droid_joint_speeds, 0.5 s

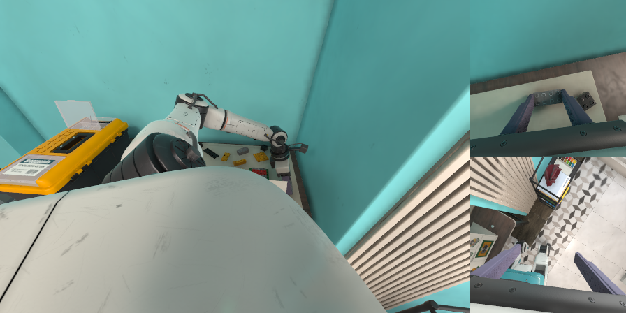R joints 133 39 -97 110 -51 98 -108, 343 -144 419, 0 0 -100, 0 -100 0, 128. L joints 37 79 -61 86 -89 48 -24, 459 491 32, 31 -15 -94, -44 -90 0, 62. Torso joints 378. Base. Head 73 40. Camera 94 82 607, 22 74 -64, 96 -29 0

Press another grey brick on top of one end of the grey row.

[0.00, 0.00, 0.00, 0.00, 0.00, 0.00, 0.00, 0.00, 0.03, 0.18, 0.09, 0.08, 0.32, 0.24, -0.70, 0.59, 0.000, 0.000, 0.000, 0.000, 0.00, 0.00]
